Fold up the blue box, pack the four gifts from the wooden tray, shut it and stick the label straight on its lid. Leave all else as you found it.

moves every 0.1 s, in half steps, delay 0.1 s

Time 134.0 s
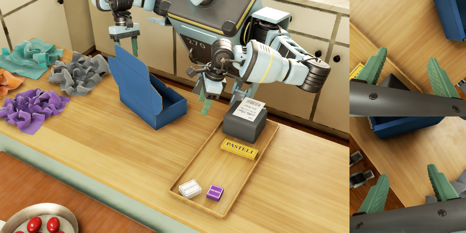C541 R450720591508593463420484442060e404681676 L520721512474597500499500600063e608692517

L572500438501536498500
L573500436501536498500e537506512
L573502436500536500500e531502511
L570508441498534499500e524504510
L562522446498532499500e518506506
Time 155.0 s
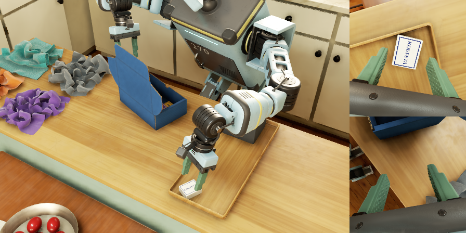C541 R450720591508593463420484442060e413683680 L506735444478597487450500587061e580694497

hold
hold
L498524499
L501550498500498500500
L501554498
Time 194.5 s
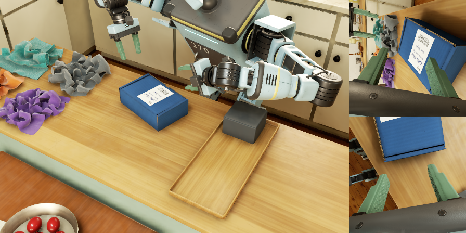C541 R455708576520594472426496433060e417669662 L503704534440547565531588465060e612693501

hold
hold
hold
hold
hold
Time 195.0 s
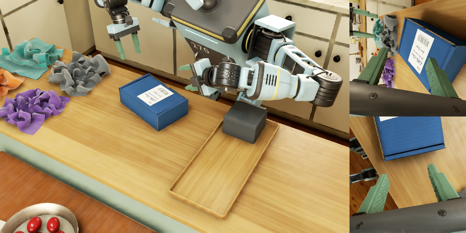C541 R455708576520594472426496433060e417669662 L503704534440547565531588465060e612693501

hold
hold
hold
hold
hold
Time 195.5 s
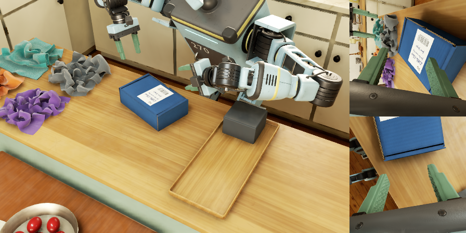C541 R455708576520594472426496433060e417669662 L504704534440547565531588465060e612693501

done
